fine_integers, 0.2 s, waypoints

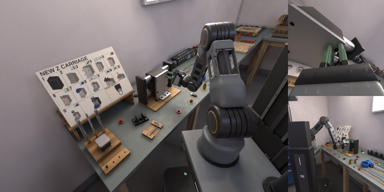R 157 -515 172, 67 -74 0, -50 -45 74, 17. Base. Camera 337 301 637, 0 -80 -61, -100 6 -8
15733,-51517,17185,16944,-9,11294,1726,0,0,0

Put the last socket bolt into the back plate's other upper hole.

15477,-49919,17533,17430,-226,11006,1726,7,0,4
